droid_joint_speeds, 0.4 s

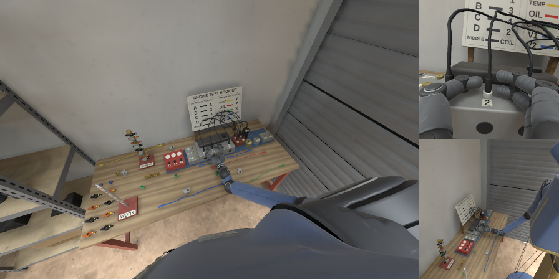R joints 6 33 -50 84 47 -1 124, 794 -284 107, 100 0 0, 0 -100 5, 24, tips 0 -24 159, 15 22 160, -15 23 160. Torso joints 926. Base. Camera 129 -33 1011, 62 -21 -75, -33 -94 0

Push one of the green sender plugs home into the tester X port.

[0.00, 0.01, 0.00, 0.01, 0.00, -0.01, -0.01, 0.85, 0.000, 0.000, 0.000, 0.000, 0.000, 0.000, 0.000, 0.000, 0.000, 0.001, 0.000, 0.000, 0.000]
